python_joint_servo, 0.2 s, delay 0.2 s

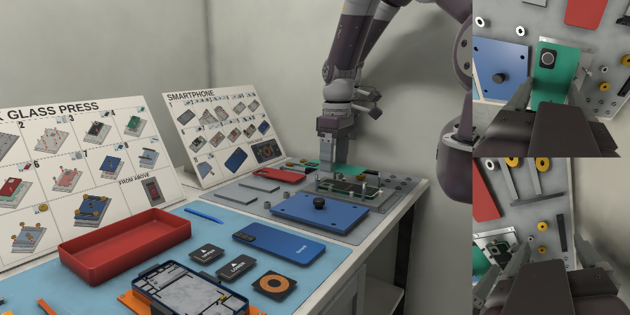R joints 13 25 35 82 0 37 -13, 468 -281 106, 1 0 -100, 1 -100 0, 88. L joints -38 45 6 97 -2 31 40, 405 -79 86, 2 0 -100, 1 -100 0, 71. Torso joints 805. Base. Camera 38 686 322, 65 -72 -25, -75 -66 -4
right.servo_j([0.221, 0.443, 0.613, 1.437, 0.000, 0.639, -0.233])
right.gripper.move(0.088)
left.servo_j([-0.669, 0.779, 0.109, 1.688, -0.032, 0.548, 0.707])
left.gripper.move(0.071)
torso.move(0.805)
base.move(0.000, 0.000, 0.000)

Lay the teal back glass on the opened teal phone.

right.servo_j([0.220, 0.444, 0.613, 1.436, 0.000, 0.639, -0.232])
left.servo_j([-0.754, 0.824, 0.144, 1.683, -0.012, 0.475, 0.775])
left.gripper.move(0.068)
